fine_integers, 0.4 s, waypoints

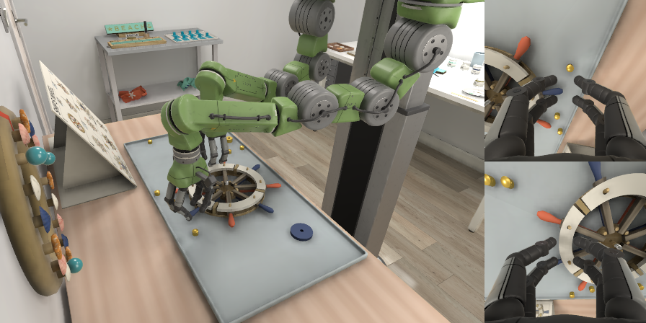R 497 -95 69, 0 0 -100, 0 100 0, 25, tips 18 -21 147, 18 20 146, -18 20 147, -18 -20 147. L 651 96 70, 0 0 -100, 97 26 0, 25, tips 19 21 146, 18 -20 147, -18 -20 147, -18 20 146. Base. Camera 881 723 630, -43 -72 -54, -87 50 3
49723,-9533,6882,53,31374,-39,2526,1818,-2083,14695,1842,2042,14642,-1842,2033,14677,-1842,-2034,14691,65075,9599,7045,-19089,-24884,-14,2489,1870,2053,14637,1842,-2036,14655,-1842,-2028,14651,-1842,2029,14647,0,0,0

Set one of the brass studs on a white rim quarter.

41258,-17569,6323,-7390,30584,-63,2494,1818,-2128,14634,1842,2058,14673,-1842,2092,14702,-1842,-2075,14702,65051,9578,7072,-19089,-24883,-10,2476,1870,2060,14634,1842,-2048,14650,-1842,-2040,14646,-1842,2040,14642,-12,2,0
